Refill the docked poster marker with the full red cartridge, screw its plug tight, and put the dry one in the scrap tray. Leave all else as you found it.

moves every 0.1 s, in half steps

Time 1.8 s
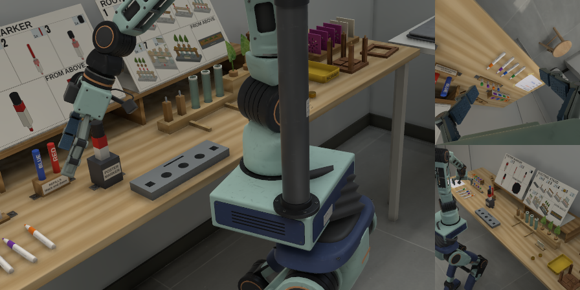C527 R411644526451585479528492404138e517533539

hold
B499498500
B497493500
B494486500
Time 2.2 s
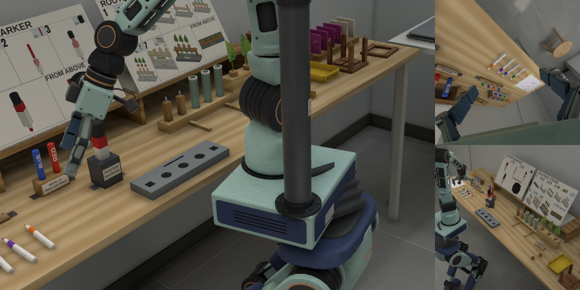C527 R413644528451585479528492404138e518533540

B491480500
B489474500
B487470500
B486467500
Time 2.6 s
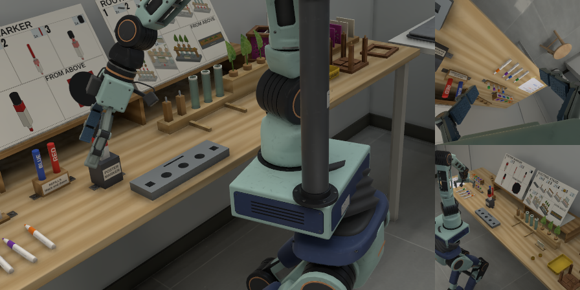C527 R421644534451585479528492404138e527533547

B485467500
B485466500
B486468500
B488472500
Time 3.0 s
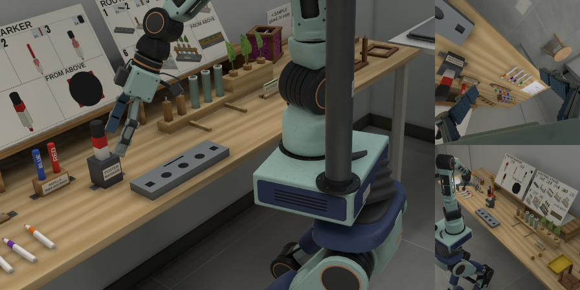C527 R434644544451584479528492404138e540533556

B489476500
B492481500
B494487500
hold
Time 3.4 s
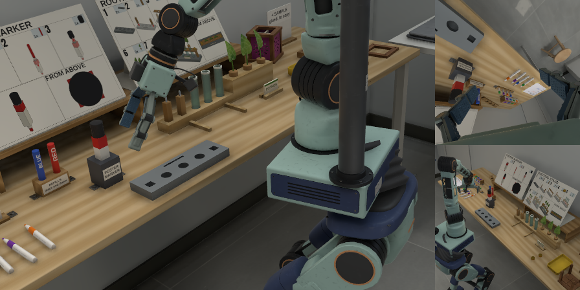C527 R442644550451584479528492404138e548533562

hold
hold
hold
hold
hold
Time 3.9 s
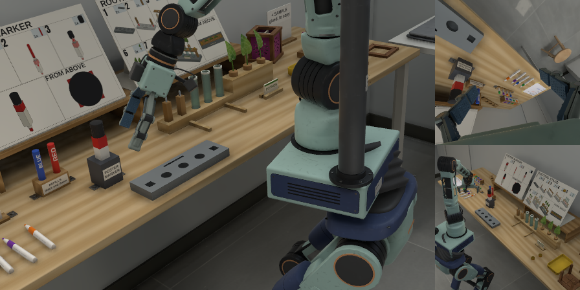C527 R442644550451585479528492404138e548533562

R494498511501500496460
R484494524503502492460
R469490542506502487460
R460486558507502481460
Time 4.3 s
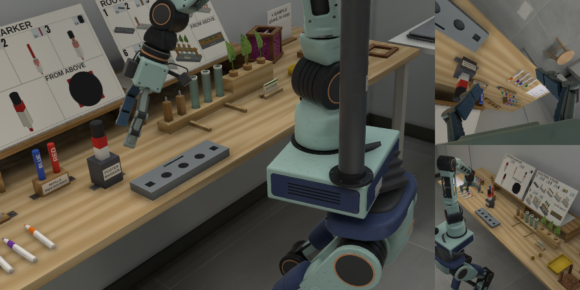C527 R439642555456588481527493404120e543534559

R452482569508504477460
R449480577510504475460
R447482578510504473460
R447482578510504473473
